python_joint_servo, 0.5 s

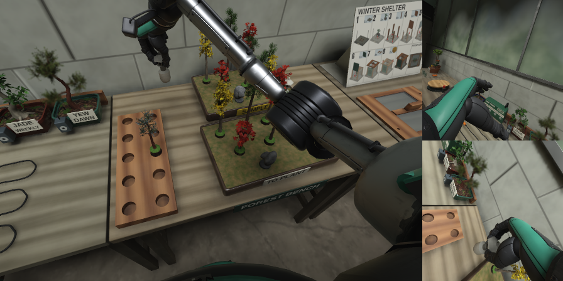R joints 64 10 -39 75 33 -82 -3, 638 -50 1085, 13 -18 -97, 82 58 1, 20, tips 15 27 124, 23 63 126, 6 62 125, -10 42 56, -22 41 51. L joints -2 20 81 142 68 -82 40, 286 496 1258, 86 -29 -43, -46 -79 -40, 96, tips 15 12 123, 21 -106 124, 4 -106 125, -13 -107 122, -28 -104 102. Torso joints 331. Base. Head -17 48. Camera 95 -23 1382, 60 -20 -78, -30 -95 1
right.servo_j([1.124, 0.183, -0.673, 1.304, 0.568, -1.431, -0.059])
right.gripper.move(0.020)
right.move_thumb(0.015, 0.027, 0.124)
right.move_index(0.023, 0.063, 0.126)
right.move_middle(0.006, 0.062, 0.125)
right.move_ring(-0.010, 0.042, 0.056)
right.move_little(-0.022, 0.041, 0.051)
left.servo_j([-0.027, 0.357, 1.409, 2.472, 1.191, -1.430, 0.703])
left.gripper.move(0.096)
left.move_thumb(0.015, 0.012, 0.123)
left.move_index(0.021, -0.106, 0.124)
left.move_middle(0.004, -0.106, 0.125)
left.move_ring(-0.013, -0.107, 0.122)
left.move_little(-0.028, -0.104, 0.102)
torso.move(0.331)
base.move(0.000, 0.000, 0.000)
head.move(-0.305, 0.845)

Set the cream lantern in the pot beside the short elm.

right.servo_j([1.166, 0.349, -0.557, 1.507, 0.633, -1.668, 0.000])
right.gripper.move(0.006)
right.move_thumb(0.016, 0.038, 0.122)
right.move_index(0.022, 0.057, 0.124)
right.move_middle(0.006, 0.057, 0.123)
right.move_ring(-0.011, 0.043, 0.055)
right.move_little(-0.021, 0.041, 0.052)
left.servo_j([-0.027, 0.356, 1.409, 2.473, 1.191, -1.429, 0.702])
